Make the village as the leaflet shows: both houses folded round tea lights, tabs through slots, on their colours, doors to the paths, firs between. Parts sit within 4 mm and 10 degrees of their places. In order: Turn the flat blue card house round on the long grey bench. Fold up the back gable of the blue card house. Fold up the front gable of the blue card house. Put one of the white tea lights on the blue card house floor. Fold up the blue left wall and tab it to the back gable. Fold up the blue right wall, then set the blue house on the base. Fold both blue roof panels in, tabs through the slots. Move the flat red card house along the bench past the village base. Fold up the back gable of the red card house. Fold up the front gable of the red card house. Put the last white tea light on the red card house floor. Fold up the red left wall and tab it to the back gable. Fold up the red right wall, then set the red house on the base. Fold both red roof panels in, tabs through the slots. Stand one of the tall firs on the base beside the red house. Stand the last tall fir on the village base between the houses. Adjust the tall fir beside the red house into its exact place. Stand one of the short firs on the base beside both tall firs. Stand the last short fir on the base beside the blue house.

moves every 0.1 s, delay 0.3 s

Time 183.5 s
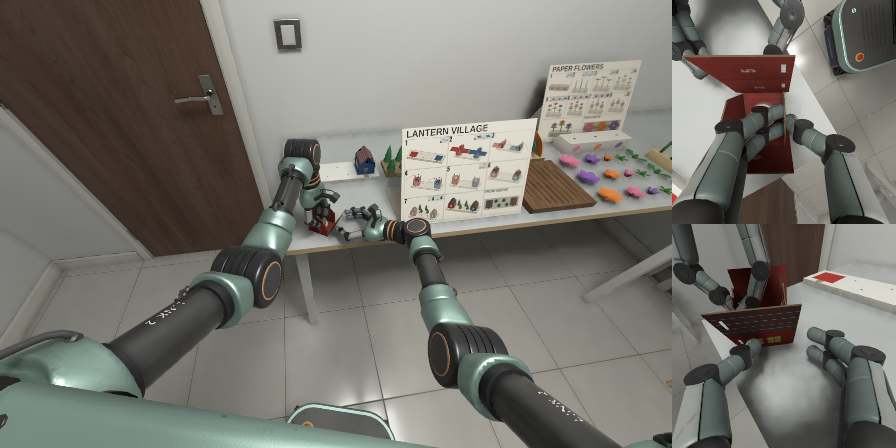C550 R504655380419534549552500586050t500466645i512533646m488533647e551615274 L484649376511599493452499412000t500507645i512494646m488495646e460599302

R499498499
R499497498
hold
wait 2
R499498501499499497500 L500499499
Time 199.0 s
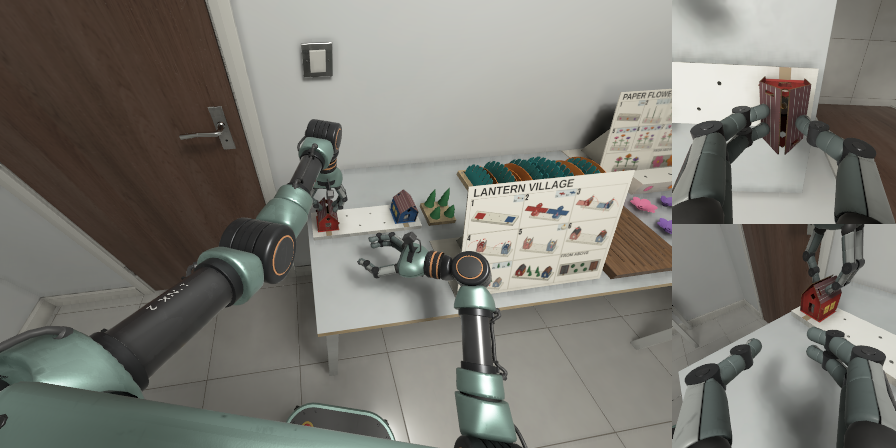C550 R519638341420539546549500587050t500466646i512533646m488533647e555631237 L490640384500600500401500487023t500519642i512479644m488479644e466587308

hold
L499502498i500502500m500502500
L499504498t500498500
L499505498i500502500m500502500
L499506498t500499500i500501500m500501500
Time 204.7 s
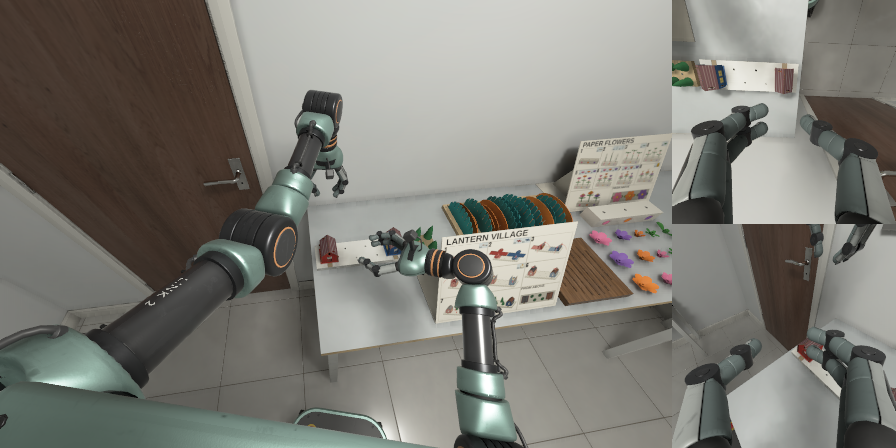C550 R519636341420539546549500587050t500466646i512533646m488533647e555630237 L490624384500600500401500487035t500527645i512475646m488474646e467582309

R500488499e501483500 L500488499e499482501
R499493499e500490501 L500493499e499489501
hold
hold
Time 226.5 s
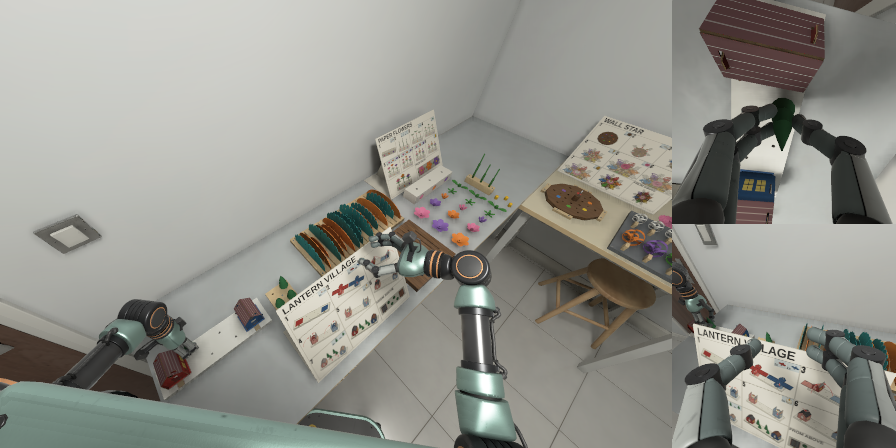C550 R519637342420539546549500587050t500466646i512533646m488533647e556631238 L386705304498600501426498567014t500516645i512484646m488485646e385610233

L500499498
L500496498
L500496498
L501497497
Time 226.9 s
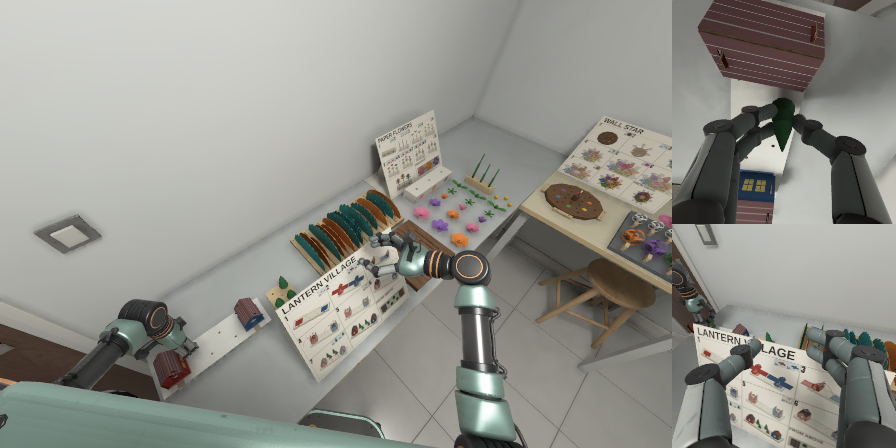C550 R519638342420539546549500587050t500466646i512533646m488533647e556631238 L386705304498600501426498567014t500516645i512484646m488485646e385610233

L502500497
L501502498
L501503499
L501503500
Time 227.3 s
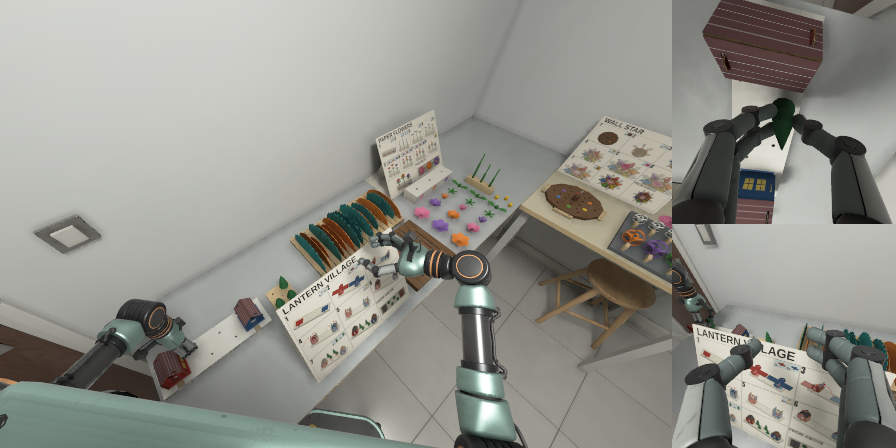C550 R519637341420539546549500587050t500466646i512533646m488533647e556631237 L386704303498600501426498567014t500516645i512484646m488485646e385609232

hold
hold
hold
L499499498
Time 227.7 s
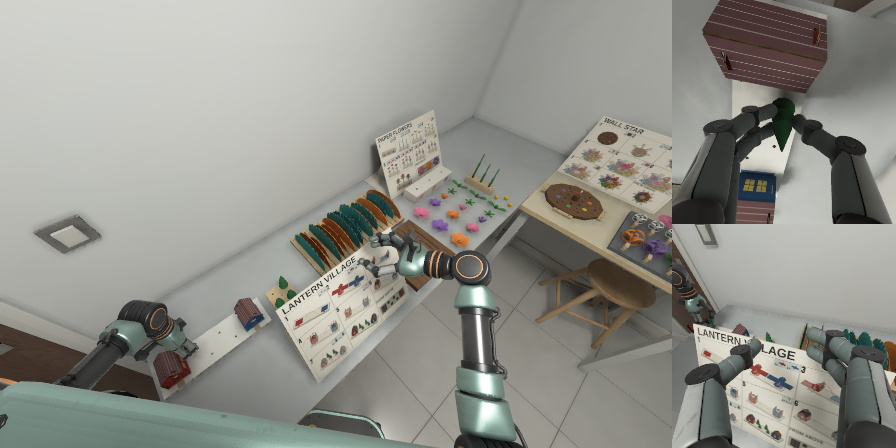C550 R519638342420539546549500587050t500466646i512533646m488533647e556631238 L386705304498600501426498567014t500516645i512484646m488485646e385610233

L499496498
L500496499
hold
L500500499
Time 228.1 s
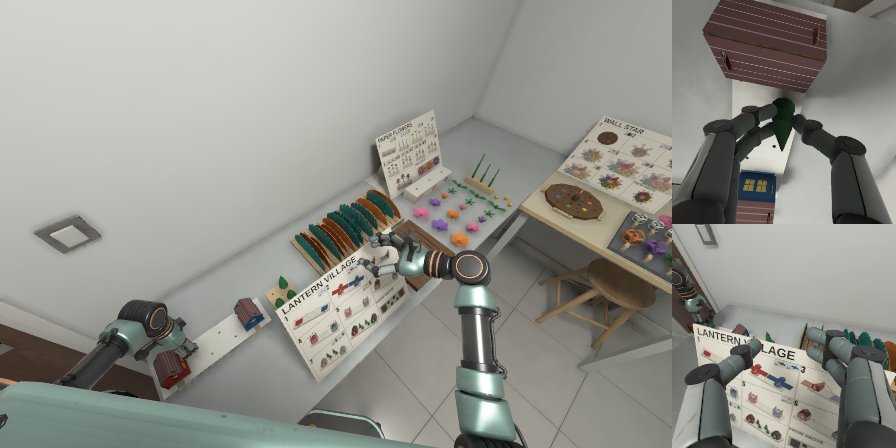C550 R519638342420539546549500587050t500466646i512533646m488533647e556631238 L386704304498600501426498567014t500516645i512484646m488485646e385609232

L500502498
L501503499
L501503499
hold
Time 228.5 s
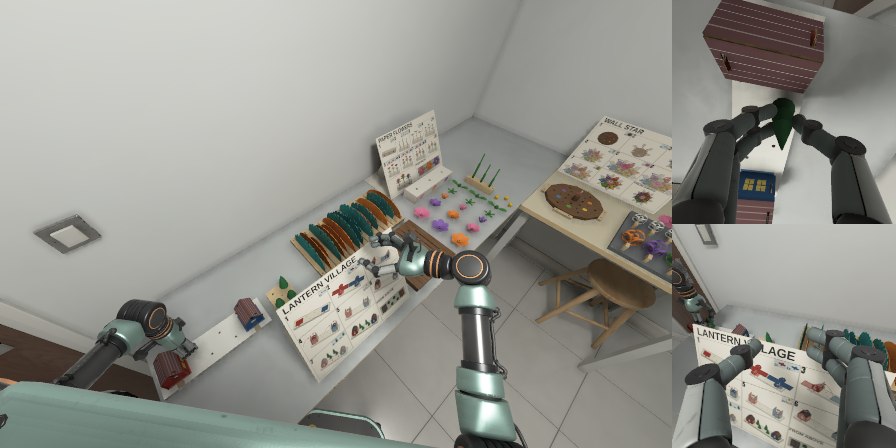C550 R519637341420539546549500587050t500466646i512533646m488533647e556631238 L386705303498600501426498567014t500516645i512484646m488485646e385609232

hold
hold
L500499498
L500496498
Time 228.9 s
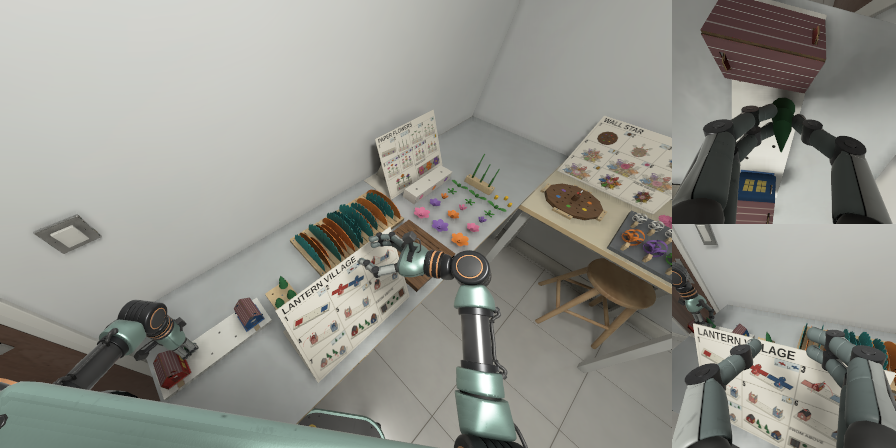C550 R519638342420539546549500587050t500466646i512533646m488533647e556631238 L386705304498600501426497567014t500516645i512484646m488485646e385610233

L501496498
L502497498
L502500498
L501502498
L501503499
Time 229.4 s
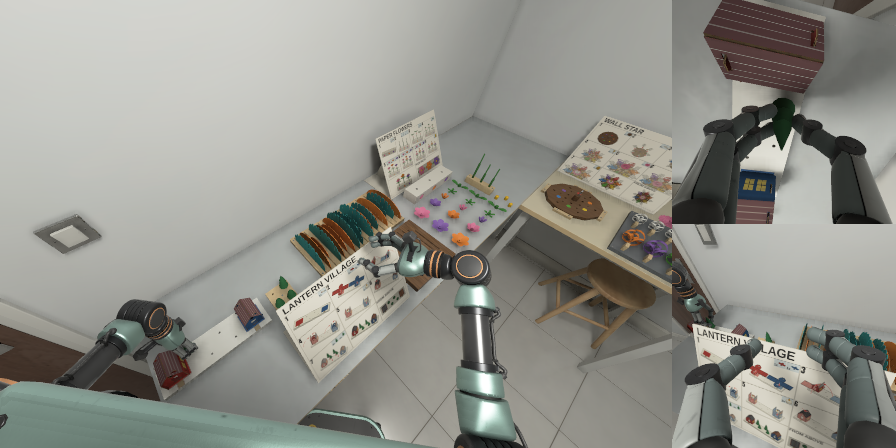C550 R519637341420539546549500587050t500466646i512533646m488533647e556631237 L387704303498600501426498567014t500516645i512484646m488485646e385609232

L501503499t500493498m500507497
hold
hold
hold
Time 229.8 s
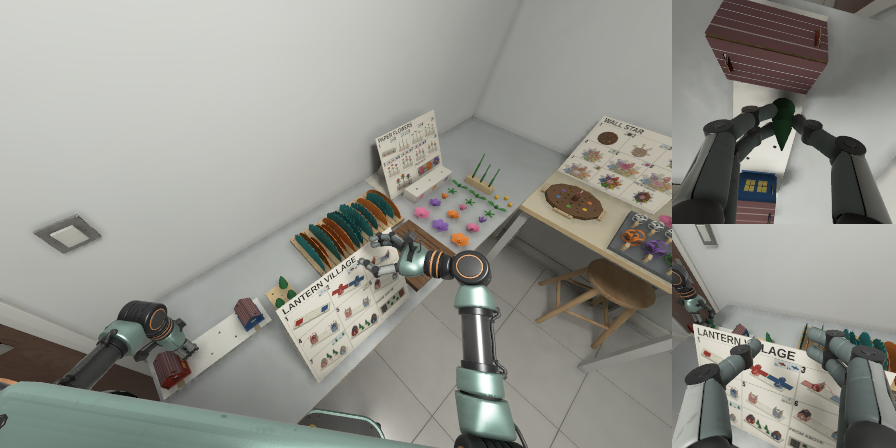C550 R519637342420539546549500587050t500466646i512533646m488533647e556631238 L386705303498600501426498567014t500516645i512484646m488485646e385610232

L500499499
L501496499
L502496500
L503497501
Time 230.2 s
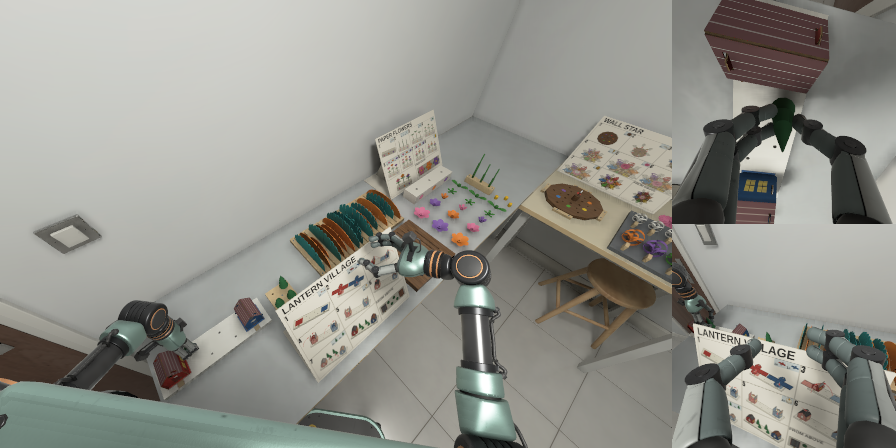C550 R519638342420539546549500587050t500466646i512533646m488533647e556631238 L386705304498600501426497567014t500517645i512485646m488486646e385610232

L503500501t500495499i500504499m500503499
L502502500
L501503499
L500503499t500494498i500505498m500504499
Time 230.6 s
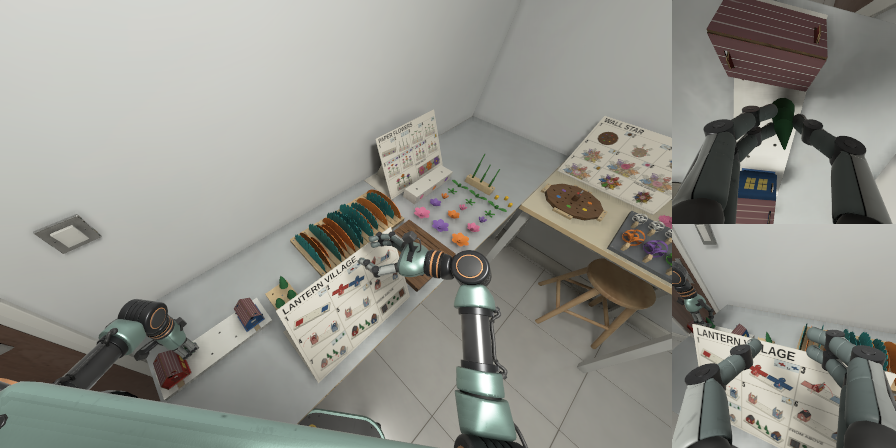C550 R519637341420539546549500587050t500466646i512533646m488533647e556631237 L387704304498600501426498567015t500517645i512485646m488486646e386610232

Lt500493497i500506498
Lt500492497m500505498
Li500506498
hold
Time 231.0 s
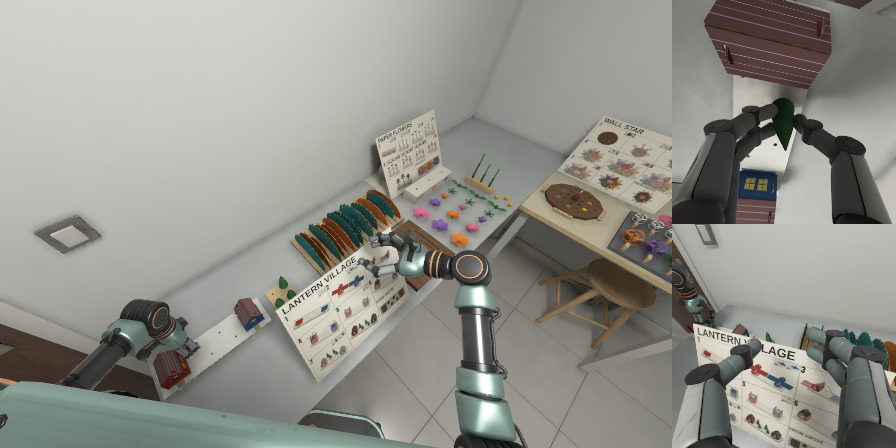C550 R519637342420539546549500587050t500466646i512533646m488533647e556631238 L387705304498600501426498567015t500517646i512485646m488486646e386611233

hold
L500499498
L500496498
L500496498
L500497498
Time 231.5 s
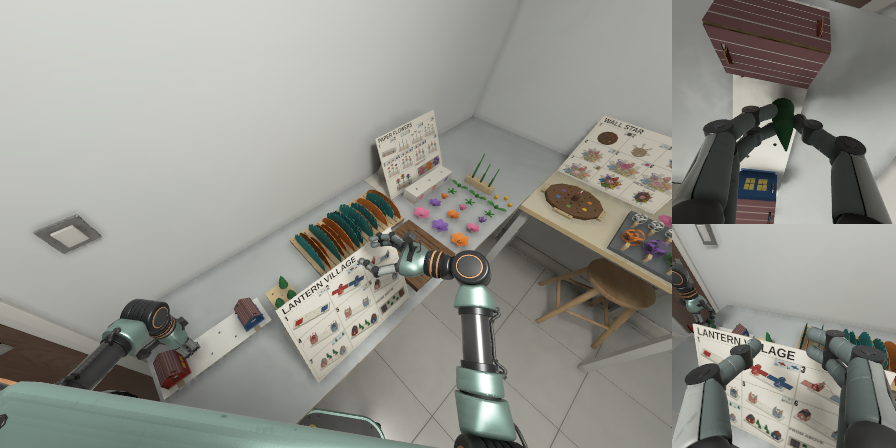C550 R519638342420539546549500587050t500466646i512533646m488533647e556631238 L387705304498600501426498567014t500517645i512485646m488486645e386610233

L500500498
L501502499
L501503499
L501502499
